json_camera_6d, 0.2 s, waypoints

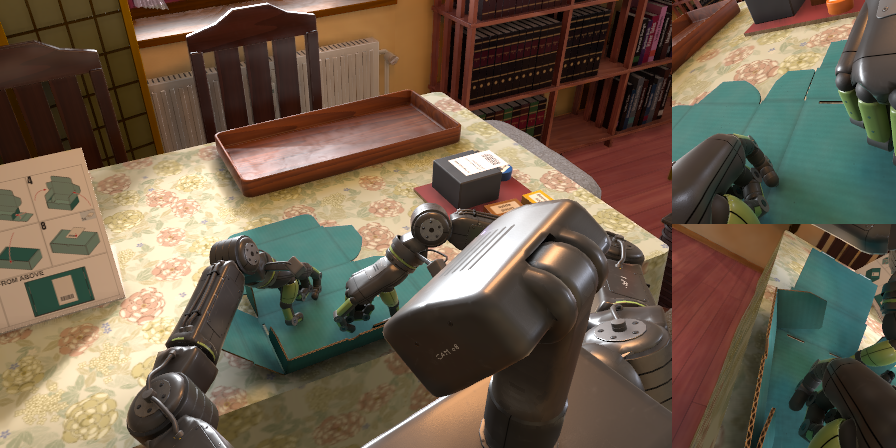R 57 191 1064, -1 90 44, -98 8 -17, 29, tips 16 17 107, 16 78 108, 6 44 75, -10 41 66, -21 39 60. L -52 164 1134, 28 84 46, -44 54 -72, 29, tips 16 -16 107, 16 -77 107, 6 -44 74, -10 -40 66, -21 -39 59. Base. Camera 1544, -5 -81 -58
{"right": {"position": [0.057, 0.191, 1.064], "rotation": [0.190, 0.436, -0.880, -0.982, 0.075, -0.175], "gripper": 0.029, "thumb": [0.016, 0.017, 0.107], "index": [0.016, 0.078, 0.108], "middle": [0.006, 0.044, 0.075], "ring": [-0.010, 0.041, 0.066], "little": [-0.021, 0.039, 0.060]}, "left": {"position": [-0.052, 0.164, 1.134], "rotation": [0.852, 0.003, -0.524, -0.444, 0.535, -0.719], "gripper": 0.029, "thumb": [0.016, -0.016, 0.107], "index": [0.016, -0.077, 0.107], "middle": [0.006, -0.044, 0.074], "ring": [-0.010, -0.040, 0.066], "little": [-0.021, -0.039, 0.059]}, "base": [0.000, 0.000, 0.000]}

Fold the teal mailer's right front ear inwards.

{"right": {"position": [0.063, 0.162, 1.053], "rotation": [0.119, 0.526, -0.842, -0.992, 0.036, -0.117], "gripper": 0.029, "thumb": [0.016, 0.016, 0.107], "index": [0.016, 0.078, 0.108], "middle": [0.006, 0.044, 0.075], "ring": [-0.010, 0.041, 0.065], "little": [-0.021, 0.040, 0.060]}, "left": {"position": [-0.051, 0.177, 1.143], "rotation": [0.849, 0.004, -0.528, -0.446, 0.540, -0.714], "gripper": 0.030, "thumb": [0.011, -0.016, 0.107], "index": [0.016, -0.078, 0.107], "middle": [0.006, -0.043, 0.073], "ring": [-0.010, -0.040, 0.066], "little": [-0.021, -0.039, 0.059]}, "base": [0.000, 0.000, 0.000]}
